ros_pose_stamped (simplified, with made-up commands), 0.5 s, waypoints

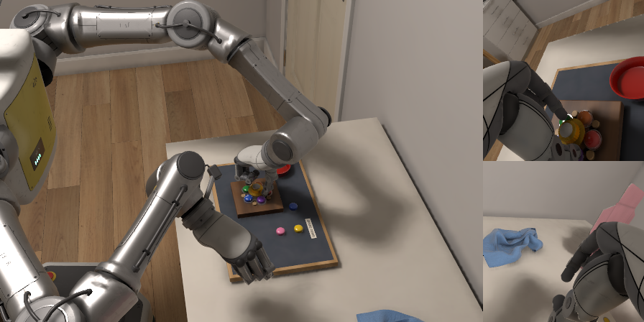R 606 -312 161, 35 -5 -93, 67 -68 29, 9, tips 17 32 122, 18 69 124, 7 47 80, -11 44 71. L 604 15 65, -1 -1 -100, 77 -64 0, 21, tips 14 -25 134, 16 -76 136, 7 -47 80, -11 -44 71. Base. Camera 607 -1011 1082, -3 74 -68, 100 2 -2
right_pose: {position: {x: 0.6060, y: -0.3117, z: 0.1610}, orientation: {x: 0.904, y: 0.388, z: 0.155, w: 0.092}}
right_gripper: {position: 0.0094}
right_thumb: {thumb_x: 0.0167, thumb_y: 0.0323, thumb_z: 0.1219}
right_index: {index_x: 0.0180, index_y: 0.0688, index_z: 0.1238}
right_middle: {middle_x: 0.0067, middle_y: 0.0470, middle_z: 0.0801}
right_ring: {ring_x: -0.0111, ring_y: 0.0435, ring_z: 0.0714}
left_pose: {position: {x: 0.6036, y: 0.0152, z: 0.0654}, orientation: {x: 0.907, y: 0.422, z: -0.005, w: 0.003}}
left_gripper: {position: 0.0207}
left_thumb: {thumb_x: 0.0143, thumb_y: -0.0248, thumb_z: 0.1342}
left_index: {index_x: 0.0160, index_y: -0.0765, index_z: 0.1355}
left_middle: {middle_x: 0.0071, middle_y: -0.0470, middle_z: 0.0799}
left_ring: {ring_x: -0.0108, ring_y: -0.0436, ring_z: 0.0713}
base: {forward: 0.0000, left: 0.0000, turn_left: 0.000}

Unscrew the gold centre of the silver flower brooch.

right_pose: {position: {x: 0.6060, y: -0.3117, z: 0.1611}, orientation: {x: 0.904, y: 0.388, z: 0.156, w: 0.092}}
right_gripper: {position: 0.0092}
right_thumb: {thumb_x: 0.0164, thumb_y: 0.0324, thumb_z: 0.1219}
right_index: {index_x: 0.0174, index_y: 0.0692, index_z: 0.1238}
right_middle: {middle_x: 0.0062, middle_y: 0.0475, middle_z: 0.0798}
right_ring: {ring_x: -0.0111, ring_y: 0.0435, ring_z: 0.0707}
left_pose: {position: {x: 0.6039, y: 0.0150, z: 0.0664}, orientation: {x: 0.985, y: -0.171, z: 0.001, w: 0.000}}
left_gripper: {position: 0.0206}
left_thumb: {thumb_x: 0.0148, thumb_y: -0.0248, thumb_z: 0.1342}
left_index: {index_x: 0.0158, index_y: -0.0762, index_z: 0.1355}
left_middle: {middle_x: 0.0070, middle_y: -0.0464, middle_z: 0.0799}
left_ring: {ring_x: -0.0108, ring_y: -0.0439, ring_z: 0.0710}
base: {forward: 0.0001, left: -0.0001, turn_left: 0.000}
